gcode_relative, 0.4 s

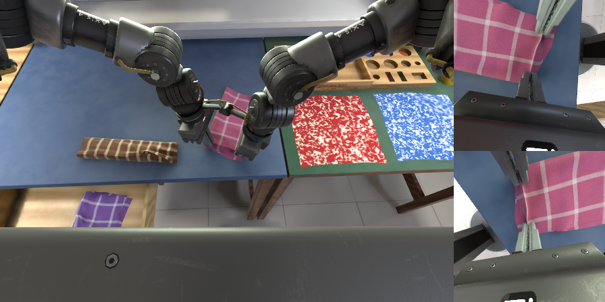R 413 -37 796, 8 25 -97, 96 -28 0, 2. L 444 53 796, -7 -25 -97, -96 29 0, 4. Base. Head 0 62. Camera 114 0 1356, 47 0 -88, 0 -100 0

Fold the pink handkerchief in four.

T1 G91 G1 X10.1 Y-2.8 Z2.7 A0.0 B0.0 C0.0 S5.4
T2 G91 G1 X0.0 Y0.0 Z0.0 A0.0 B0.0 C0.0 S5.9
